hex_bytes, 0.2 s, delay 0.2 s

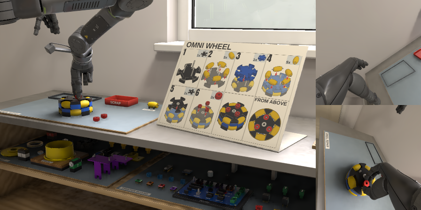R -278 280 1410, 0 100 0, -26 0 96, 16, tips 15 31 124, 24 63 125, 7 61 125, -10 43 56, -22 42 51. L -442 76 1667, 0 100 0, -48 0 -88, 96, tips 15 12 123, 21 -106 124, 4 -106 125, -13 -107 122, -28 -104 102. Base. Camera 361, 0 22 98, 100 1 0

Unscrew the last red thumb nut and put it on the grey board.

8067FD7FB8038058C7BF47FF7C28028018228008008328038017FE8157FD7FA813800800800800800800000800800800800800800800800800800800800800800800800800800
